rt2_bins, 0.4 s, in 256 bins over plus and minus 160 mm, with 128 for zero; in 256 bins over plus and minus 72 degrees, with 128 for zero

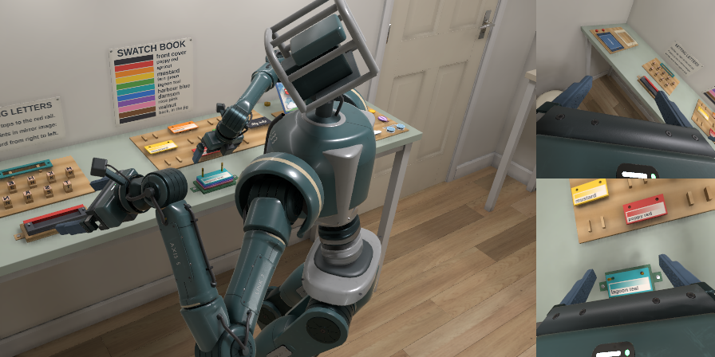R 399 -197 91, 46 -31 -83, -55 -83 0, 110. L 367 429 315, 88 0 -48, 9 -98 17, 110. Base. Camera -222 1080 934, 27 -79 -54, -93 -37 7

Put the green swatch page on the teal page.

0 149 62 138 128 128 128 0 128 128 128 128 128 128 0 128 128 128
